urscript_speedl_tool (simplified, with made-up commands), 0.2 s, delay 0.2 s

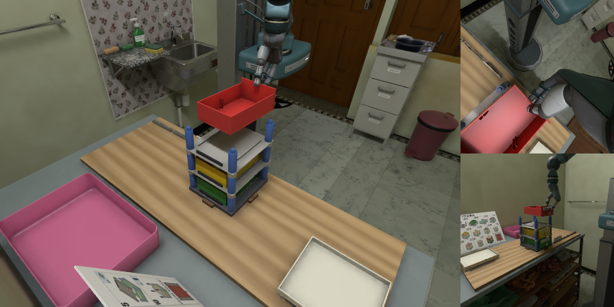R 86 328 721, -35 77 -53, 45 64 63, 4, tips 15 34 125, 24 54 125, 6 53 125. Base. Camera 1486, 1 63 78, 100 -2 0

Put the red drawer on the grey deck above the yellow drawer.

speedl(in_tool([0.001, 0.069, 0.085, 0.02, -0.02, -0.03]), a=5)
rq_move(255)
set_thumb([0.000, 0.000, 0.000])
set_index([0.000, 0.000, 0.000])
set_middle([0.000, 0.000, 0.000])
set_base([0.000, 0.000, 0.00])
